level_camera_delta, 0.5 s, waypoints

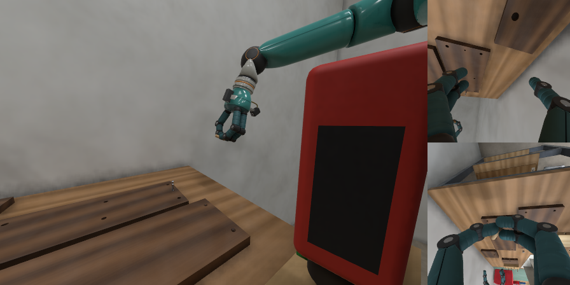R 25 50 405, -37 93 -7, 46 11 -88, 0, tips 0 -9 130, 12 4 129, -12 7 131. L -442 60 230, 30 86 41, -76 -4 65, 101, tips 0 59 145, 12 -58 147, -12 -58 147. Base. Camera 197, 0 14 99, 100 0 0

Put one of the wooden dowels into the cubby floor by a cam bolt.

R499500499500500500501t500502500i500500500m500495497 L499499499500500500499t500500501i500500500m500500500 B500491500
